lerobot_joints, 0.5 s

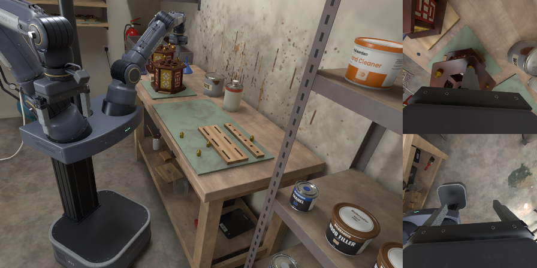R joints 9 -7 4 102 -20 84 -4, 330 -330 1187, 0 0 -100, 0 -100 0, 110. L joints 80 32 -39 45 27 88 -11, 2 767 1101, 1 1 -100, 99 10 1, 0. Torso joints 577. Base. Camera 896 -729 1546, -35 79 -51, 89 45 10
{"right_j1.pos": 9.2, "right_j2.pos": -6.9, "right_j3.pos": 3.5, "right_j4.pos": 101.7, "right_j5.pos": -19.6, "right_j6.pos": 83.5, "right_j7.pos": -3.7, "right_grip.pos": 100, "left_j1.pos": 80.1, "left_j2.pos": 32.4, "left_j3.pos": -38.6, "left_j4.pos": 45.1, "left_j5.pos": 27.0, "left_j6.pos": 88.0, "left_j7.pos": -11.0, "left_grip.pos": 0, "t1.pos": 576.6, "forward.pos": 0.0, "left.pos": 0.0, "turn_left.pos": 0.0}

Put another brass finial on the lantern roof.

{"right_j1.pos": 9.2, "right_j2.pos": -6.9, "right_j3.pos": 3.5, "right_j4.pos": 101.6, "right_j5.pos": -19.6, "right_j6.pos": 83.7, "right_j7.pos": -3.7, "right_grip.pos": 100, "left_j1.pos": 69.1, "left_j2.pos": 21.1, "left_j3.pos": -42.3, "left_j4.pos": 60.9, "left_j5.pos": 20.3, "left_j6.pos": 83.5, "left_j7.pos": -17.7, "left_grip.pos": 36, "t1.pos": 576.4, "forward.pos": 0.0, "left.pos": 0.1, "turn_left.pos": 0.0}
